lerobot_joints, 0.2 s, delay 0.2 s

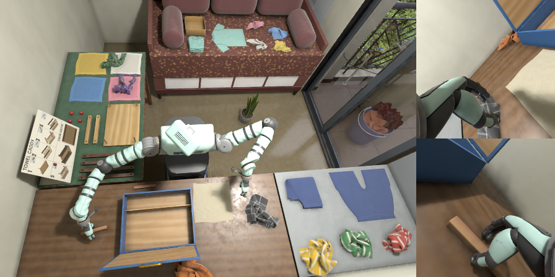R joints 27 74 5 67 108 -74 -9, 549 -596 20, 0 0 -100, 98 18 0, 40, tips 12 13 105, 18 66 106, 4 65 106. L joints 63 130 -34 143 109 -58 70, 413 311 193, -1 0 -100, -100 0 1, 36, tips 13 -15 105, 18 -64 105, 4 -64 105. Torso joints 120. Base. Camera 735 -61 1580, -44 13 -89, 10 99 9
{"right_j1.pos": 27.1, "right_j2.pos": 74.3, "right_j3.pos": 5.0, "right_j4.pos": 66.7, "right_j5.pos": 108.1, "right_j6.pos": -74.4, "right_j7.pos": -9.2, "right_grip.pos": 49, "right_thumb_x.pos": 12.3, "right_thumb_y.pos": 13.1, "right_thumb_z.pos": 104.5, "right_index_x.pos": 17.7, "right_index_y.pos": 65.5, "right_index_z.pos": 105.5, "right_middle_x.pos": 3.5, "right_middle_y.pos": 65.2, "right_middle_z.pos": 105.6, "left_j1.pos": 63.3, "left_j2.pos": 130.5, "left_j3.pos": -33.8, "left_j4.pos": 143.1, "left_j5.pos": 109.1, "left_j6.pos": -58.4, "left_j7.pos": 70.5, "left_grip.pos": 45, "left_thumb_x.pos": 12.7, "left_thumb_y.pos": -14.8, "left_thumb_z.pos": 104.7, "left_index_x.pos": 17.7, "left_index_y.pos": -63.6, "left_index_z.pos": 105.3, "left_middle_x.pos": 3.5, "left_middle_y.pos": -63.8, "left_middle_z.pos": 105.0, "t1.pos": 120.1, "forward.pos": 0.0, "left.pos": 0.0, "turn_left.pos": 0.0}

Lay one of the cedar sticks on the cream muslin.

{"right_j1.pos": 27.2, "right_j2.pos": 73.4, "right_j3.pos": 4.7, "right_j4.pos": 66.1, "right_j5.pos": 107.5, "right_j6.pos": -73.8, "right_j7.pos": -10.1, "right_grip.pos": 49, "right_thumb_x.pos": 12.3, "right_thumb_y.pos": 13.0, "right_thumb_z.pos": 104.9, "right_index_x.pos": 17.7, "right_index_y.pos": 65.1, "right_index_z.pos": 105.8, "right_middle_x.pos": 3.5, "right_middle_y.pos": 65.3, "right_middle_z.pos": 105.6, "left_j1.pos": 63.2, "left_j2.pos": 130.4, "left_j3.pos": -33.8, "left_j4.pos": 143.1, "left_j5.pos": 109.1, "left_j6.pos": -58.4, "left_j7.pos": 70.5, "left_grip.pos": 46, "left_thumb_x.pos": 12.9, "left_thumb_y.pos": -14.6, "left_thumb_z.pos": 104.7, "left_index_x.pos": 17.6, "left_index_y.pos": -63.8, "left_index_z.pos": 105.4, "left_middle_x.pos": 3.5, "left_middle_y.pos": -64.2, "left_middle_z.pos": 105.5, "t1.pos": 120.1, "forward.pos": 0.0, "left.pos": -0.1, "turn_left.pos": 0.0}
